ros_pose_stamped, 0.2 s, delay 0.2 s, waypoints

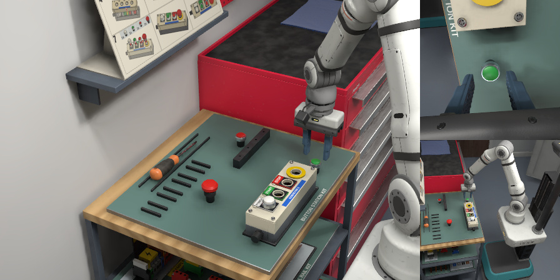R 386 -266 876, 0 0 -100, 100 0 0, 42. Base. Camera -116 1024 1799, 45 -71 -54, -85 -52 -3
pose: {position: {x: 0.3864, y: -0.2656, z: 0.8761}, orientation: {x: 0.705, y: 0.709, z: 0.000, w: 0.001}}
gripper: {position: 0.0416}
base: {forward: 0.0000, left: 0.0000, turn_left: 0.000}

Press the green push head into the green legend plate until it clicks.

pose: {position: {x: 0.3870, y: -0.2670, z: 0.8689}, orientation: {x: 0.707, y: 0.708, z: 0.000, w: 0.001}}
base: {forward: 0.0002, left: -0.0001, turn_left: 0.001}
